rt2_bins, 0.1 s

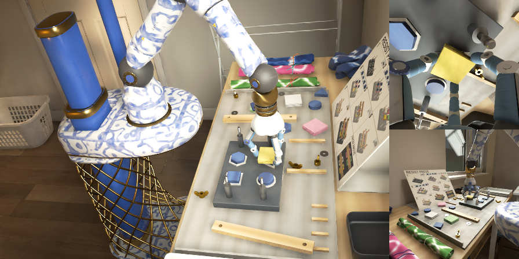R 481 -142 63, 0 -1 -100, 100 -1 0, 63, tips 0 -39 146, 35 20 146, -35 20 147. Base. Camera 604 -1027 830, -29 76 -58, 96 23 -18

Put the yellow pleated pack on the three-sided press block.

0 128 128 127 128 128 128 143 128 125 128 133 129 129 123 131 129 128 128 128
